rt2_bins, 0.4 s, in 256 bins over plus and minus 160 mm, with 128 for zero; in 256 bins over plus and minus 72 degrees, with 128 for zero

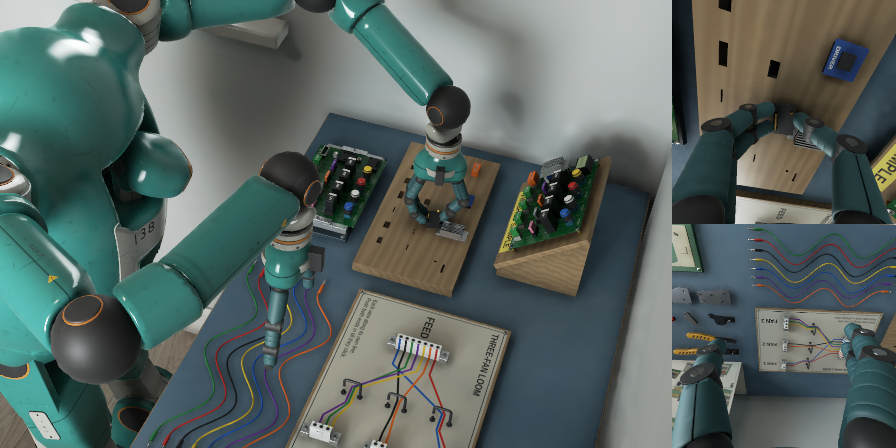R 401 -179 262, 0 0 -100, 0 100 0, 126, tips 0 -75 146, 12 74 147, -12 74 147. L 533 329 36, 1 1 -100, 99 12 1, 20, tips 0 19 145, 12 -18 147, -12 -18 146. Base. Camera 654 -1151 1357, -14 72 -68, 97 24 5

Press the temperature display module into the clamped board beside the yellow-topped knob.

0 128 128 128 128 128 128 0 128 128 128 128 128 128 128 128 128 117 125 128 128 128 117 244 128 128 128 128 128 128 128 128 128 128 128 128
